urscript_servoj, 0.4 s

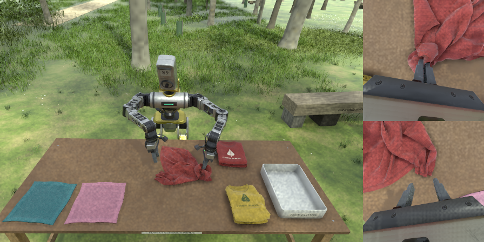R joints 104 10 -97 47 -74 85 -48, 606 -62 885, 13 17 -98, 99 -10 12, 49. L joints 94 32 -89 55 -81 83 -68, 613 227 822, 14 -21 -97, -99 -1 -14, 4. Torso joints 225. Base. Camera 1615 49 1803, -84 3 -54, 2 100 2
servoj([1.8221, 0.1696, -1.6859, 0.8127, -1.2856, 1.4804, -0.8374]) # right
rq_move(140) # right
servoj([1.6430, 0.5618, -1.5477, 0.9587, -1.4115, 1.4443, -1.1794]) # left
rq_move(247) # left
set_torso([0.225])
set_base([0.000, 0.000, 0.0000])

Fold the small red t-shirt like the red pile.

servoj([1.8213, 0.1608, -1.6863, 0.8027, -1.2854, 1.4799, -0.8357]) # right
servoj([1.6420, 0.5597, -1.5470, 0.9691, -1.4114, 1.4436, -1.1756]) # left
rq_move(241) # left
set_base([0.002, 0.000, 0.0072])
